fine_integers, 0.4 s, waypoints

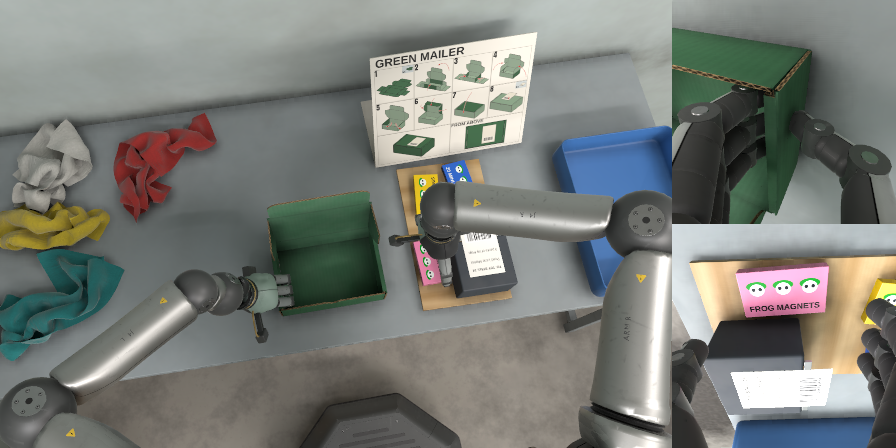R 515 -167 119, 0 -14 -99, 100 2 0, 119, tips 0 -69 145, 23 67 147, 0 67 146, -23 67 147. L 493 175 55, 13 -37 -92, 5 93 -37, 4, tips 0 12 144, 23 -9 147, 0 -10 146, -23 -10 146. Base. Camera 218 104 1302, 31 -6 -95, -17 -99 0
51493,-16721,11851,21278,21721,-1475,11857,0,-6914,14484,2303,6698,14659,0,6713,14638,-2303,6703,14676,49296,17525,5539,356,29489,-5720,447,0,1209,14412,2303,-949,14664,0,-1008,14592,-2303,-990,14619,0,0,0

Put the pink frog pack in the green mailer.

51730,-16595,2909,21235,21754,-1466,11780,0,-6900,14493,2303,6681,14692,0,6662,14633,-2303,6695,14684,49307,17524,5553,352,29482,-5764,0,0,-1324,13083,2303,636,13870,0,340,13914,-2303,871,13729,9,1,0
